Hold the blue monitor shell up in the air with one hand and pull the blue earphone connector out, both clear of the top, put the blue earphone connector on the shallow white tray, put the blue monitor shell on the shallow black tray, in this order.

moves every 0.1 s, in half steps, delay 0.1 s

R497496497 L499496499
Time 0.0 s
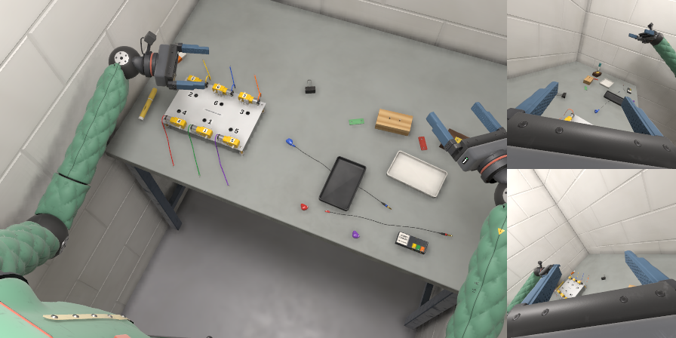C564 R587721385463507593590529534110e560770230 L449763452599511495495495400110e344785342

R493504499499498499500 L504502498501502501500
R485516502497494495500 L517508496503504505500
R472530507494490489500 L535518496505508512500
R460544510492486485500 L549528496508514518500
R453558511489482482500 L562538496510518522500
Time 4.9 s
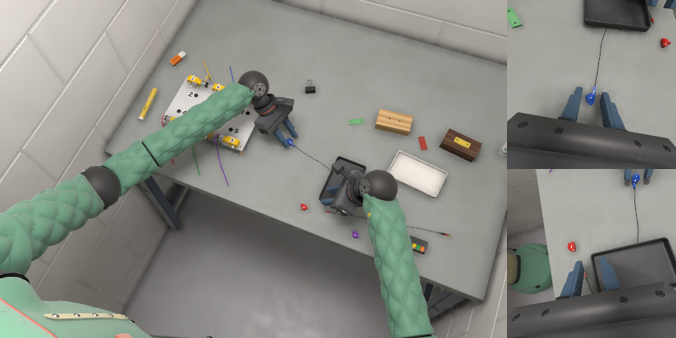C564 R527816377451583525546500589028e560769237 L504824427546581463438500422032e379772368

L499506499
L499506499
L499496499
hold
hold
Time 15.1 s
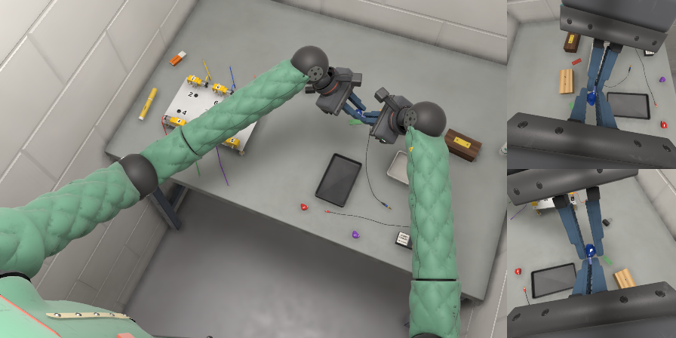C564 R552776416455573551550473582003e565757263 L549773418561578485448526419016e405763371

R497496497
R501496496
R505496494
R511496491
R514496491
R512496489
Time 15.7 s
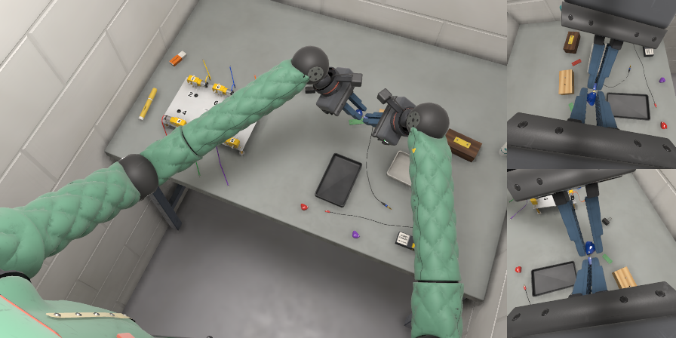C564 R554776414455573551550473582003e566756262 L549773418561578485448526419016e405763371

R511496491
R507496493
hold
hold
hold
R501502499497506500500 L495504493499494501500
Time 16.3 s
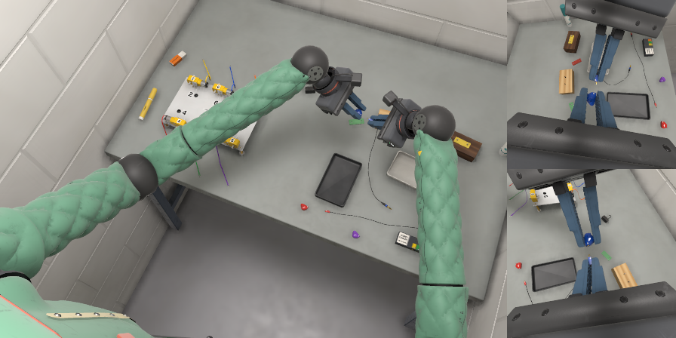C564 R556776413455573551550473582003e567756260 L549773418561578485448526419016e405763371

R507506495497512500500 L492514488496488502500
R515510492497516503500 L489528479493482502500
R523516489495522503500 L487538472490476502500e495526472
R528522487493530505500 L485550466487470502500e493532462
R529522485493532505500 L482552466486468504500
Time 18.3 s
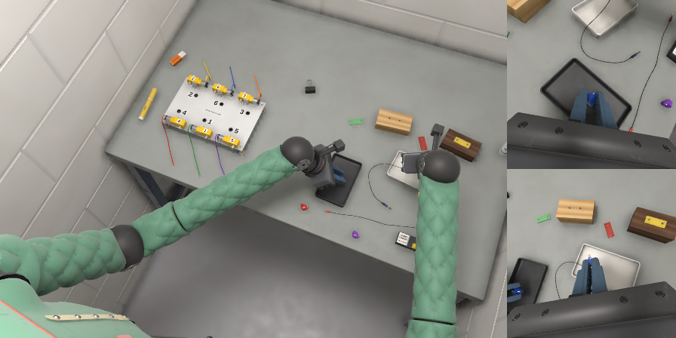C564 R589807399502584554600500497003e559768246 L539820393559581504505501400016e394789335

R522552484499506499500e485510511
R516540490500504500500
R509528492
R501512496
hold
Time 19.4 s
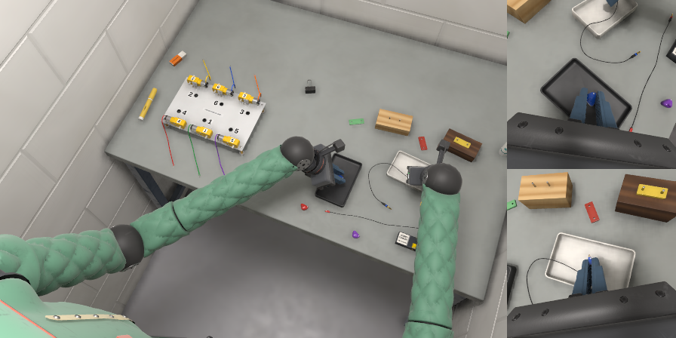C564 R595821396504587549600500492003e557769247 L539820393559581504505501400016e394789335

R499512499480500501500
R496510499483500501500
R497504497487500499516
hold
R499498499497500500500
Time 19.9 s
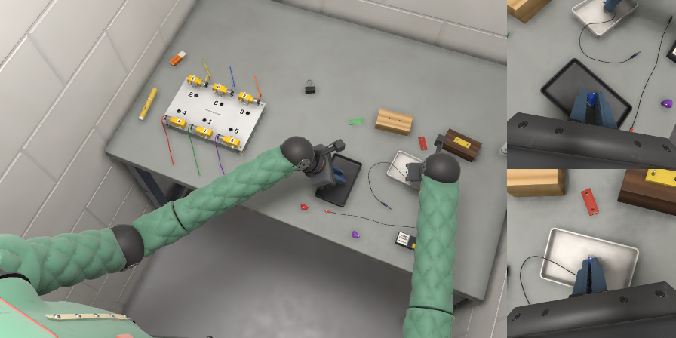C564 R595824396504593537600499492003e558766253 L539820393559581504505501400016e394789335

R499496499
R499492499 L499498499499500499500
R497482497 L499504499
R497466497503500500500 L497512500
R498442487511500499500 L497514500
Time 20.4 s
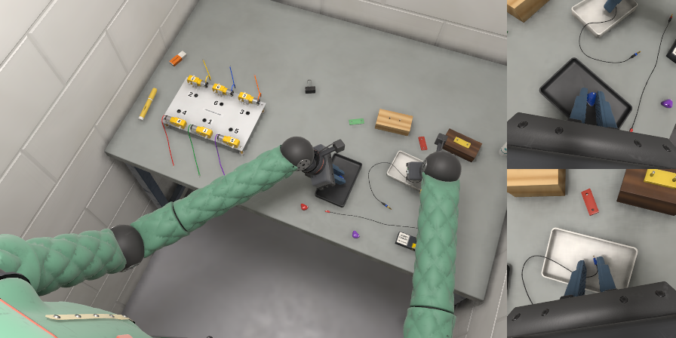C564 R595821396503593538600500492019e559766252 L539821393559580503505500400016e394789335

R497428476517500499500e506506460 L497512497
R494430468523500499500 L497506497
R494440468525500498500
R494456473520500499500
R496472483513500498500
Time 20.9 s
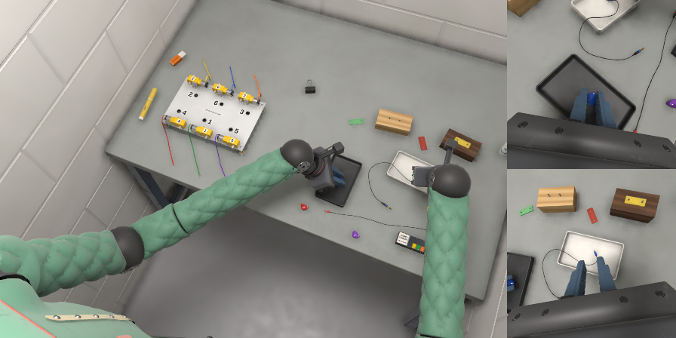C564 R594805388505584554600500492019e561768236 L539823393559580503505500400016e394789334

R495486493 L497498500499500499500
R496494499503500500500
L497498500
R499496499
L499496499500500500516
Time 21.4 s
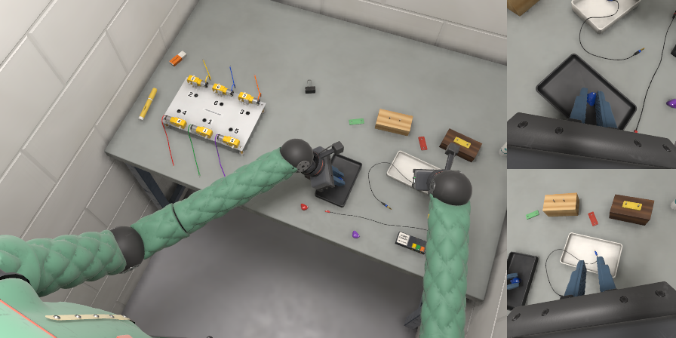C564 R594803387505582557600500492019e561769233 L539824393560580503505499400016e394789334

hold
hold
hold
hold
L496488499
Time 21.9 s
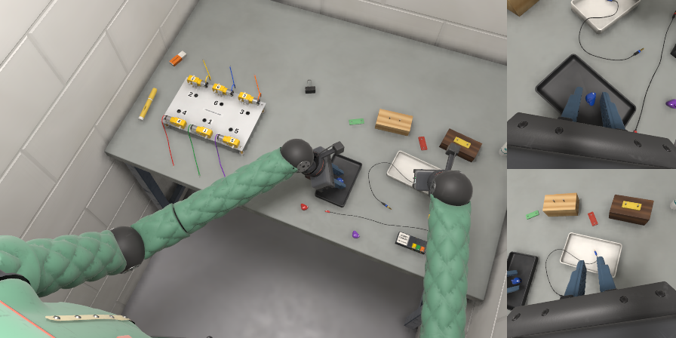C564 R594803387505582557600500492019e561769233 L539823393560580503505499400032e394789334

L494474500e505492515
L487456499e500492518
L479438497e500498506
L469432496e509508478
L460436497501500501500e503508479
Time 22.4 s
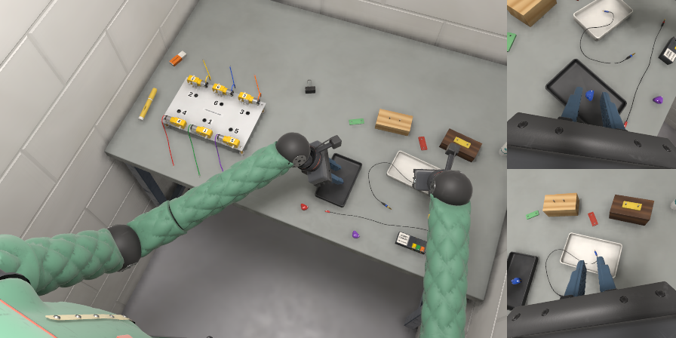C564 R594803387505582557600500492019e561769233 L535811393560580503505499400032e392790333

L463448497
L472464499
L484482500
L492490501
L497496500
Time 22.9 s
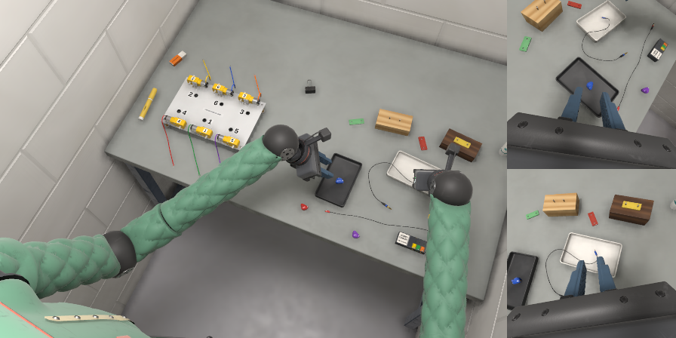C564 R594803387505582557600500492019e561769233 L529803393559581503506500400032e389791332

hold
hold
hold
hold
hold
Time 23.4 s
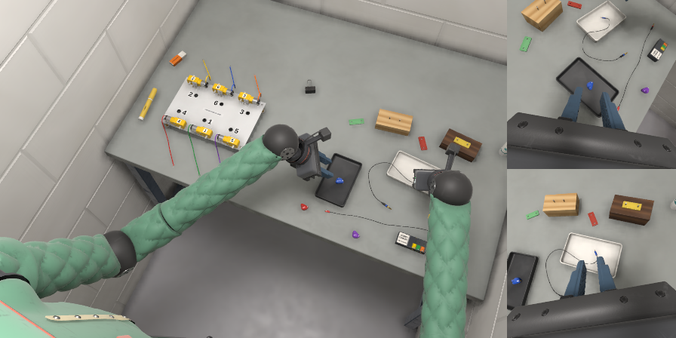C564 R594803387505582557600500492019e561769233 L529803393559581503506500400032e389791332

hold
hold
hold
hold
hold
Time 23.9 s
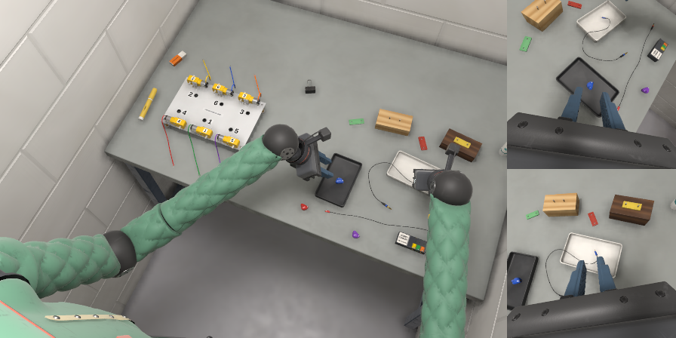C564 R594803387505582557600500492019e561769233 L529803393559581503506500400032e389791332

done
